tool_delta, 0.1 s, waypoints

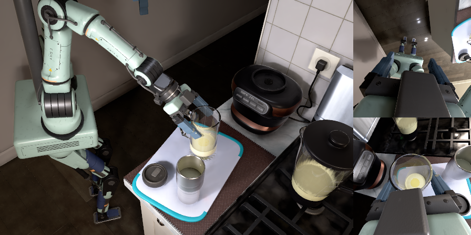R 92 695 639, 72 63 -30, -43 6 -90, 88. L -116 515 1030, 0 100 0, 32 0 -95, 94. Camera 868, 1 72 69, 100 -2 0

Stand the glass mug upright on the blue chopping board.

R484494509498500496490 L499500500
